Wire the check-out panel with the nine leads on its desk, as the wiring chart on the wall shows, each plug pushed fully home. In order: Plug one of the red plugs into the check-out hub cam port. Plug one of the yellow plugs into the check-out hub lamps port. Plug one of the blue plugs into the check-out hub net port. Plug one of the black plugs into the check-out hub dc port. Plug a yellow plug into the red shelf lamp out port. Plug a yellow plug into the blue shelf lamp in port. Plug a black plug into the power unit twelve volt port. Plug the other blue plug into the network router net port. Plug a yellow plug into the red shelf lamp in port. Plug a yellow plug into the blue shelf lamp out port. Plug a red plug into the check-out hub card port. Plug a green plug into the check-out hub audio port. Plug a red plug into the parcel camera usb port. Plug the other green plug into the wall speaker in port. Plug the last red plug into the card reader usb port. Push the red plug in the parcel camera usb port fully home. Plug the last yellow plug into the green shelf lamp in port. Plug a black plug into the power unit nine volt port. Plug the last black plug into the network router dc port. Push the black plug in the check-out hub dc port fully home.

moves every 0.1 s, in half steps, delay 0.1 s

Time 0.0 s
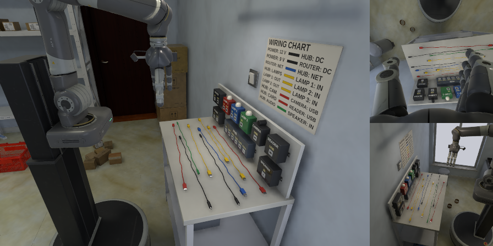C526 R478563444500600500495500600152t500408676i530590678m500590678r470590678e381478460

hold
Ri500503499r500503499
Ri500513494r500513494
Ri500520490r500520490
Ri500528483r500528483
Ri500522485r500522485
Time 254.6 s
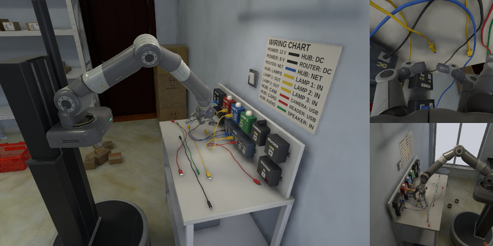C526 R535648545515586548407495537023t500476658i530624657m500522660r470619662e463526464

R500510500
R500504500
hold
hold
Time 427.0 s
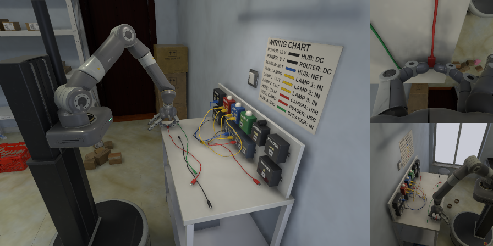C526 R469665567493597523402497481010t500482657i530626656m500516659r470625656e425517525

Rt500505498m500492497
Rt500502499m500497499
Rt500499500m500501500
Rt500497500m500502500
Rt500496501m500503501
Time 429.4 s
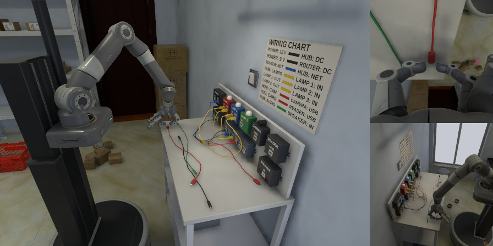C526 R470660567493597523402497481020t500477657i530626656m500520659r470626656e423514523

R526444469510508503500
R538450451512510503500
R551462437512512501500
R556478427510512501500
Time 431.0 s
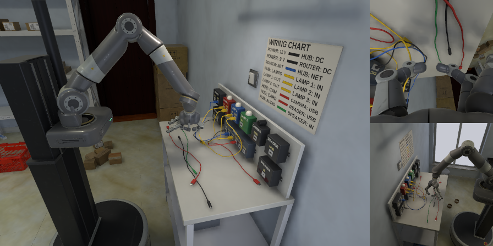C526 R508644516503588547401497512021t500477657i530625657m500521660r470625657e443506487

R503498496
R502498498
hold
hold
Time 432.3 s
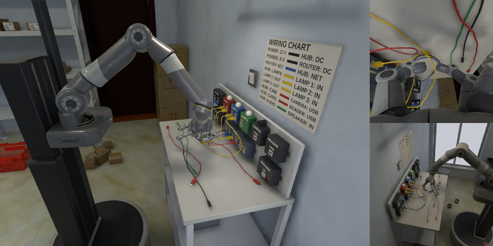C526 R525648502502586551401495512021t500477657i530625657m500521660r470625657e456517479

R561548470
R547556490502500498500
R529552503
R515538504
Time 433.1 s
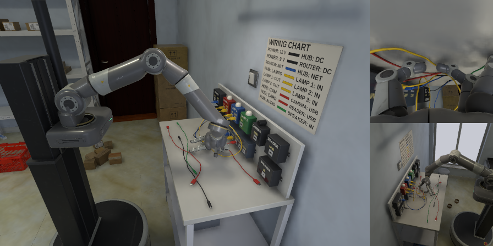C526 R541665495502585553401495512021t500477657i530627655m500521660r470625657e469538473

Rt500499501i500497503
Ri500496504
hold
Ri500495505
Rt500503501i500496504m500495499
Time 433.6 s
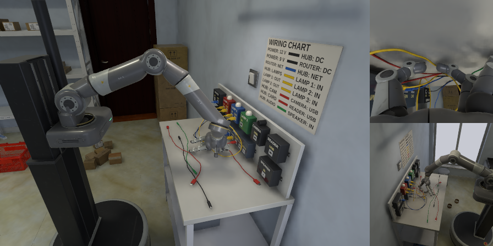C526 R541665495502585553401494512021t500477657i530627655m500521660r470625657e469539473

Rt500504501i500497503
Ri500498502m500495500
Rt500504501m500495500
R496510500m500495500
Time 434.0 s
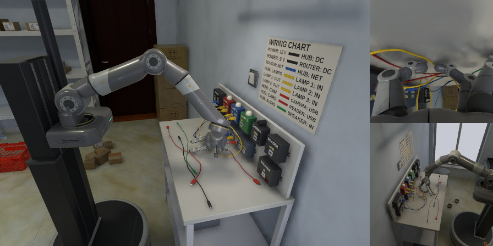C526 R541665495502585553401494512013t500480657i530627655m500516660r470625657e469539473

Rt500503501m500495500
Rt500503500m500495500
Rt500504500m500495500
Rt500504500m500495500
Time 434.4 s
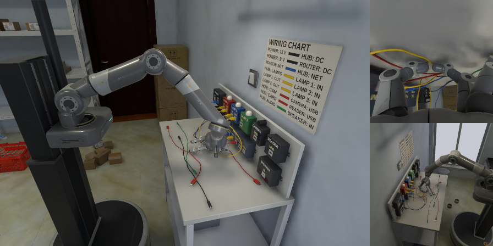C526 R541665495502585553401495513004t500483657i530627654m500511660r470625657e469539473

Rt500504501m500495500
Rt500504501m500495500
Rt500504501m500494500
Rt500504500m500500499
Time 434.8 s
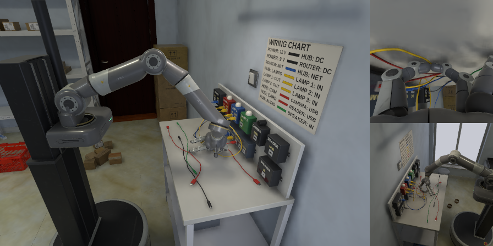C526 R541665495502585553401494512000t500487658i530627655m500507661r470625657e469539473

Rt500505500m500500499
R498510500
R493504495t500500499m500498499
R490500487500502498500t500504497i500495504m500489494r500498502
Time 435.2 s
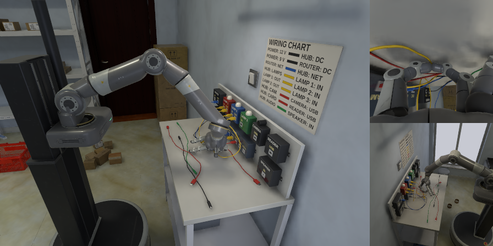C526 R541665495502585553401495513000t500490658i530627654m500509661r470625657e469539473

R487498473500504498500t500510493i500492507m500480488r500494505
R483498462502504496500t500514490i500492507m500475482r500490508
R483498456502504496500i500493506
R483500456500504496500t500515490i500493506r500492506
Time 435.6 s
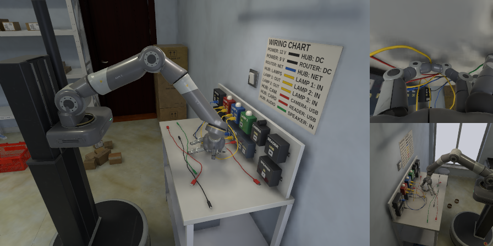C526 R538664489504585553401495516000t500489658i530623658m500507661r470618663e468536470

R483502456500504496500i500492506r500492505
R480502454500504496500r500492505
R480502454500504496500i500492506r500492505
R481502456500504496500i500492506r500492505
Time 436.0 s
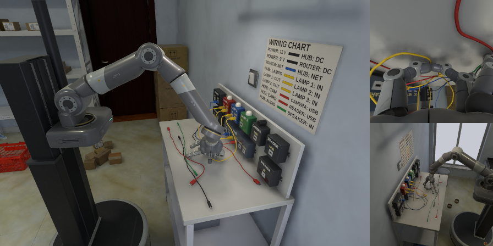C526 R534663480506585553402495520000t500490658i530619661m500507661r470608669e467533466

R483502460500502496500i500492506r500492505
R488504467r500492504
R494504481499500494500i500492506
hold
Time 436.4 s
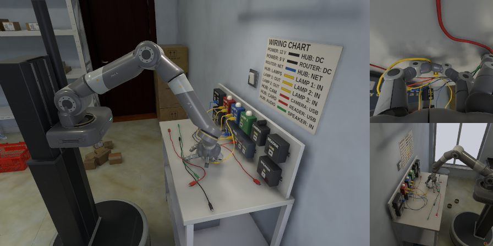C526 R531663472508585552403494524000t500490658i530617663m500507661r470599675e466531463

Rr500497501
Ri500492506
hold
hold
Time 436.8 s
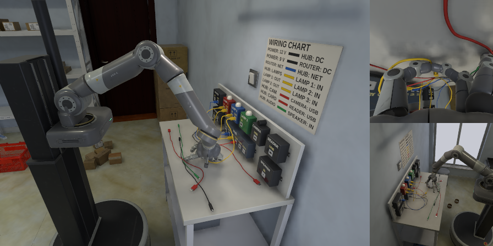C526 R531663472508585552403494524000t500490658i530616664m500507661r470595676e466530462

hold
hold
hold
hold
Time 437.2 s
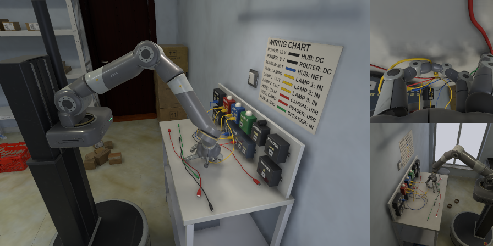C526 R531663472508585552403494524000t500490658i530616664m500507661r470595676e466530462

R496492498
R494476501
R491452505i500492505
R484434514500498498500t500513491i500493504m500477484r500499500
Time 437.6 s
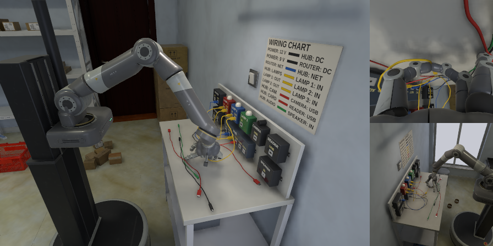C526 R530659472509585552403496523000t500490658i530610669m500507661r470595676e465528463

R476428535500496500500t500510493i500493504m500482488r500497501
R471434558498494500500t500508495i500492504m500486491
R465448575496494500500t500509494m500484490r500499501
R462462585496494500500i500495503m500485490
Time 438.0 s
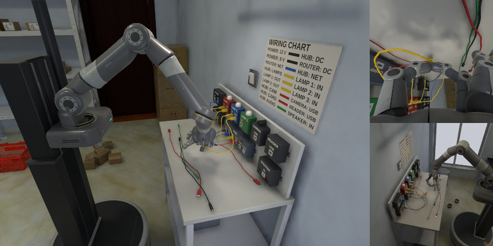C526 R525645482508585551402497521000t500489658i530601674m500507661r470592677e456515468

R463468591498494500500t500507495i500495502m500487492r500501500
R465472593498492502500i500497501
R469480592498492502500r500501499
R473490596500492502500i500499500
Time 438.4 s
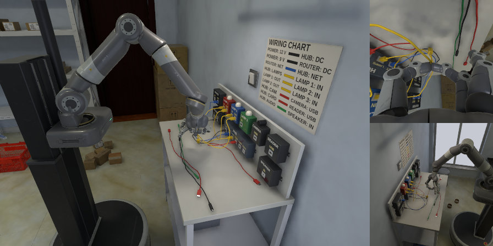C526 R517638502505586550401497516000t500489658i530595676m500507661r470593677e447507477

R478498597500492500500
R480504599500492500500t500507496r500501500
R480504599500492500500
R480504599500492500500
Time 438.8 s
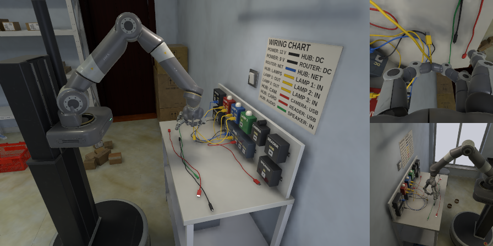C526 R512638523502587550401496510000t500489658i530594676m500507661r470594676e443506486

R480504599500494500500
R480506599502494500500
R481516595502492500500
R484532585500492500500
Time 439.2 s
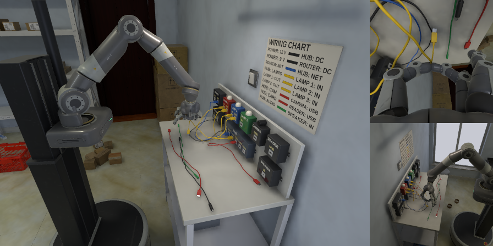C526 R507639545499586550400496505000t500489658i530594676m500507661r470594677e441508495

R492560553500492500500t500508495m500486491
R500580518
R506578497502498498500t500509494m500484489
R505564491502496498500t500511493m500482488
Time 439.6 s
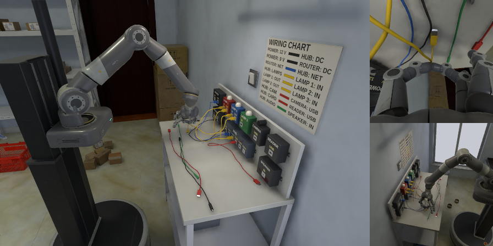C526 R506653555496587550400496500000t500489658i530594676m500507661r470594677e446517502

R501548492t500512492m500480486
R501536492m500480487
R499534492t500509494i500497502m500484490r500499500
R497540492t500511493i500496502m500482488
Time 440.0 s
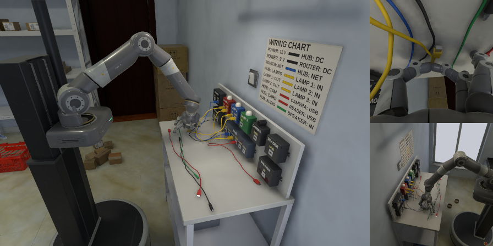C526 R507661554494586550400494499000t500489658i530599674m500507661r470594677e451524503

R495536495t500512492m500480486
Rt500514491i500491504m500478484r500501500
Rt500515490i500492505m500476482
R496522498i500492504
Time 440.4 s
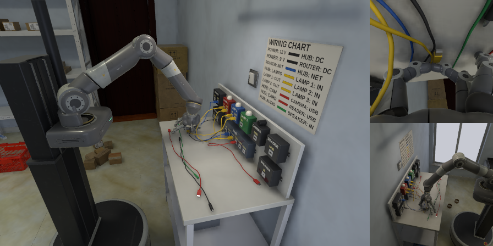C526 R507663553491587549400491498000t500489658i530607670m500507661r470594677e453527503

Ri500494503
Rt500508493i500498501m500484488r500508496
Rt500496499i500508495m500501496r500517491
Rt500488500i500514491m500513499r500528482
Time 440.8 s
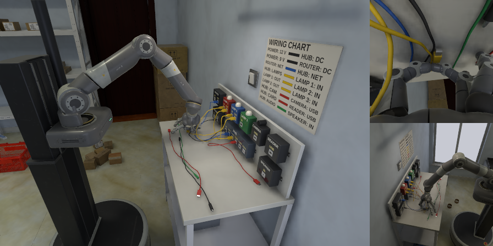C526 R507663553492587549400491499000t500489658i530609668m500507660r470598675e453527504

Rt500486501i500513491m500516501
Rt500490501i500509492m500518504r500512491
Rt500493501i500504496m500517506r500505495
Rt500494502i500501499m500514506
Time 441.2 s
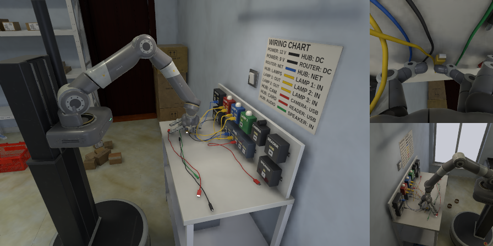C526 R507665553495587550400495498015t500479656i530625657m500518657r470623659e453526503

Ri500499500m500511505r500502498
Ri500500499
R500506498t500496502m500505503
R500496498t500496503i500499501m500503503
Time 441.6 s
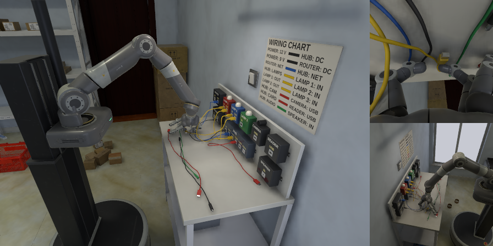C526 R507664553495587550400495498027t500476657i530624657m500526660r470625657e453526503

R500482500m500501503
R498466502502502496500t500499502i500499500m500500502
R494456503500504498500t500502499i500505495m500497500
R489450507500506498500i500505495m500495498
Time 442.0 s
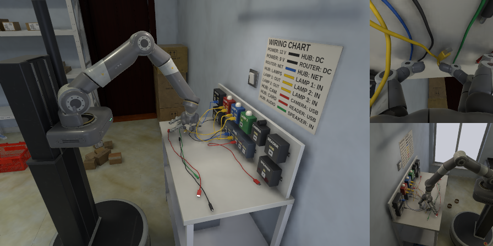C526 R506659554497586550400496500031t500473659i530620661m500528663r470625657e451523502

R483452512500508500500i500505496m500495498
R485462510500506500500i500505496m500496498
R491474507500504500500t500501500
R495486505i500501499
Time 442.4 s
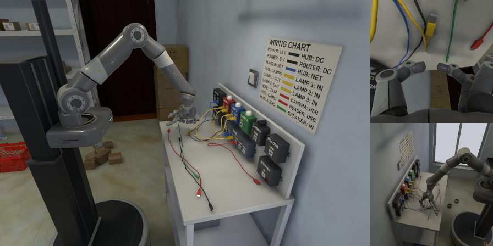C526 R503650556500586550400497504024t500475658i530624658m500523661r470625657e444515502

R496494502i500501499
R498498500500500500500
R500498500
hold
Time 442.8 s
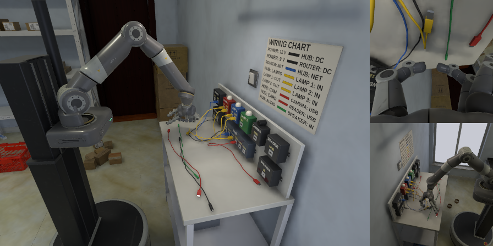C526 R503649556500587550400497505023t500476658i530623658m500522660r470625657e442513502

hold
R499500492500506502500
R498498482498512502500
R496494470498518504500
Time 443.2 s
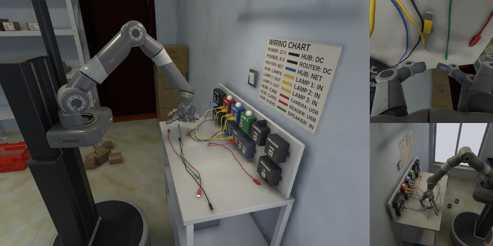C526 R503648555501587550400496508023t500476658i530623658m500522660r470625657e442513502

R493492461499524506500
R494490450499530506500
R493488444497534506500
R491488443497534508500
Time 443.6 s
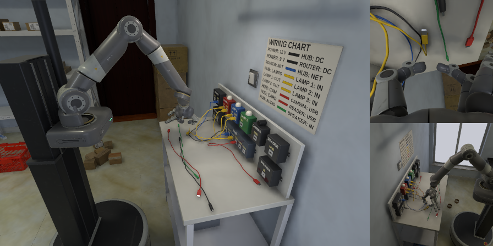C526 R502647546507587548404492528023t500476658i530623658m500522660r470625657e440508498

R489490445497534508500
R491490443497534508500
R491488445497534508500
R493490444497534506500
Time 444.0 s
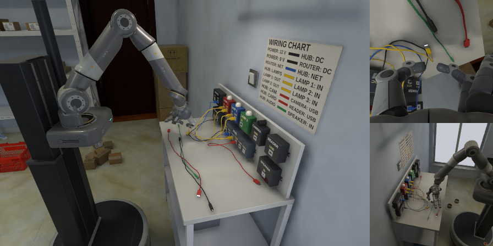C526 R500644533514589544416487553023t500476658i530623658m500522660r470625657e435502494

R497492446497536506500
R500494448497536504500
R504498449496534502500
R508500451498536500500
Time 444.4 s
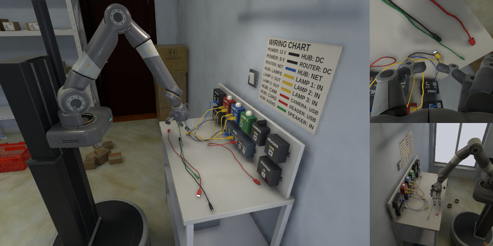C526 R499642521522590537434485574023t500476658i530623658m500522660r470625657e431498491

R508500453498536500500
R508500453498536500500
R508500453498536500500
R508502451496534500500
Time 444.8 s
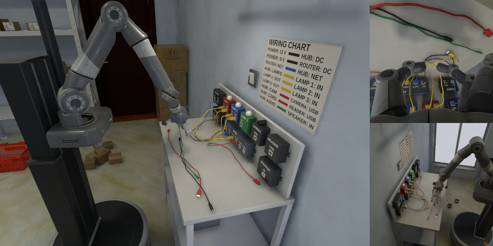C526 R501642510531591529457486589023t500476658i530623658m500522660r470625657e429496488

R510500452496534498500
R508500453498536498500
R508500453498536500500
R510498452498536500500
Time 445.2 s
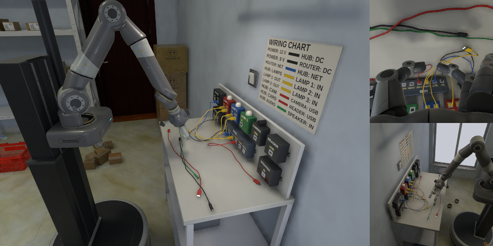C526 R503643499537591518483487598023t500476658i530623658m500522660r470625657e428495487

R510500452498536498500
R508500453496536498500e499502506
R508500453496536500500e502502498
R510500452498536500500e509498477
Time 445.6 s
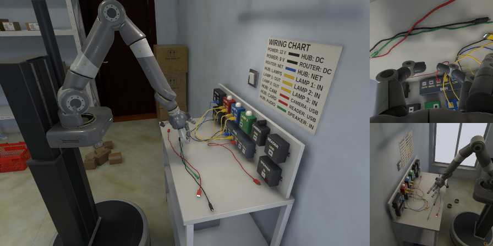C526 R506642488541591506510489599023t500476658i530623658m500522660r470625657e427494487

R512500452498536498500e515498456
R512500452498536500500e518498449
R511500454498536500500e516500462
R509500455498536500500e513504478
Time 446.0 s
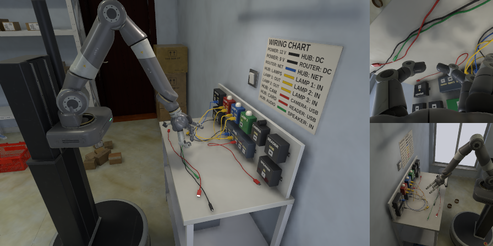C526 R508642477541591493538490592023t500476658i530623658m500522660r470625657e430494479

R511500454498534500500
R510500452498536500500
R512500450498536500500
R510500452498536498500
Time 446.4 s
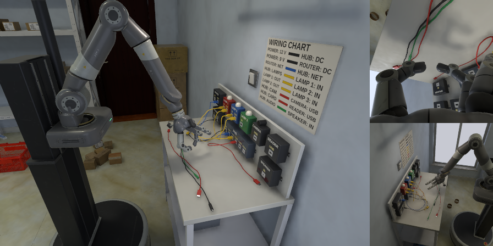C526 R510643468538591483559491580023t500476658i530623658m500522660r470625657e433495474

R512498452496536498500
R511500454496534500500
R510500452498536500500
R510500452498536500500
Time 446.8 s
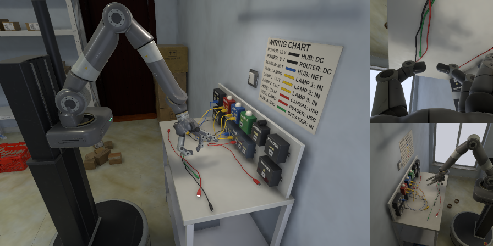C526 R513643456531590470580492559023t500476658i530623658m500522660r470625657e437497473

R510500452496534500500
R508500453496534500500
R506500453496536500500
R506500451496536500500
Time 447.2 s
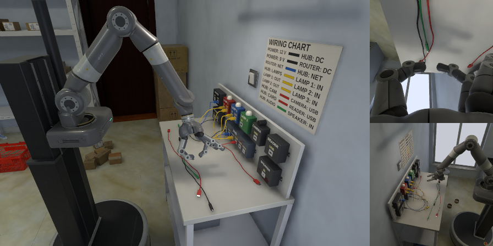C526 R514643445521590461594493535023t500476658i530623658m500522660r470625657e441500471

R506500451496536500500
R504500451496536500500
R504500451496536500500
R504500453494534503500
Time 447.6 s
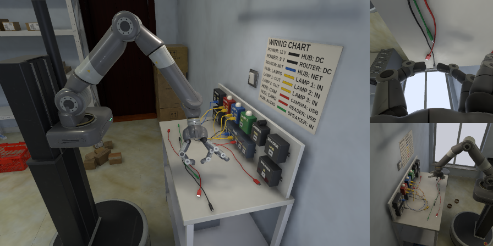C526 R515643434508589455600494507023t500476658i530623658m500522660r470625657e446504469

R506500451494534503500
R506500451496536500500
R504502453496534500500
R504516465496524500500
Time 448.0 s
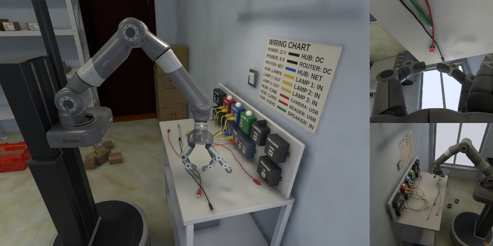C526 R516643423494587452598495480023t500476658i530623658m500522660r470625657e452510467

R503530477498516500500
R501532490
R500524496
R500514500
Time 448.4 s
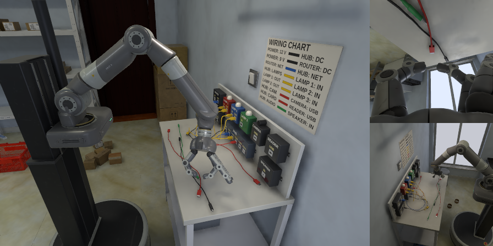C526 R516648419489587451595496470023t500476658i530623658m500522660r470625657e457516465

R500508502500500500500
R500504500
R500502500
hold
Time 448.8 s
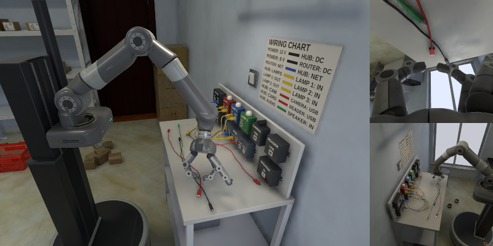C526 R516650419489587451595496470023t500476658i530623658m500522660r470625657e458518465

hold
R500512500500498500500t500503500m500496500
R502528498500496500500t500502499i500501499m500495498r500499501
R503544496500494500500t500503500m500497500r500500501
R503550494500494500500t500503499i500501499m500496498r500499501e519530494
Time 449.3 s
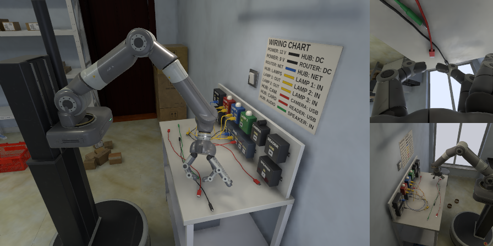C526 R516653419489587451596496472019t500477658i530623659m500519660r470625657e459519465

R500544496t500506497i500497502m500491496r500494505e517526494
R500534498500498498500t500500499i500502498m500499499r500499500e514520498
R502526498t500499501i500505496m500503502r500504496
R500522500i500506494r500507494
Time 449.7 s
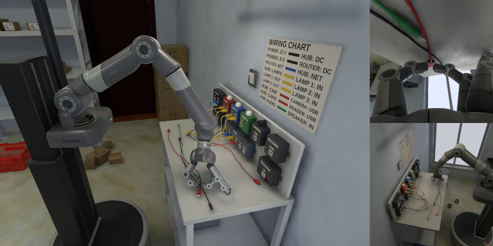C526 R517663418491586451597496474009t500481656i530618663m500513657r470618663e463525464

R500516500t500499501i500504496
R500510500
R500510500m500502501
Ri500499501
